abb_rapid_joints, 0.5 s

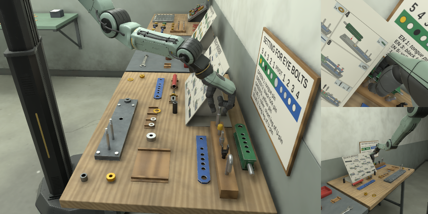R joints 50 46 42 21 -57 -38, 628 -527 114, 0 0 -100, 95 -33 0, 11, tips 19 35 149, 21 78 150, 8 53 90, -14 49 80. Torso joints 791. Base. Camera 210 -1308 626, 20 84 -50, 97 -24 -1
MoveAbsJ [49.9,46.4,41.5,21.5,-57.0,-37.6], vmax, fine, tool0;
g_MoveTo 11.1;
Set_thumb [19.2,34.9,148.8];
Set_index [20.6,77.6,150.3];
Set_middle [8.2,52.7,89.7];
Set_ring [-13.5,48.6,80.0];
Set_torso [791.2];
Set_base [0.0,0.0,0.0];

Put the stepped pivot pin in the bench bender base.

MoveAbsJ [49.9,46.5,41.4,21.5,-56.9,-37.7], vmax, fine, tool0;
g_MoveTo 0.0;
Set_thumb [19.2,43.3,148.8];
Set_index [21.8,68.6,150.5];
Set_middle [8.2,52.2,89.5];
Set_ring [-13.5,48.7,80.2];
Set_base [0.1,0.0,0.0];
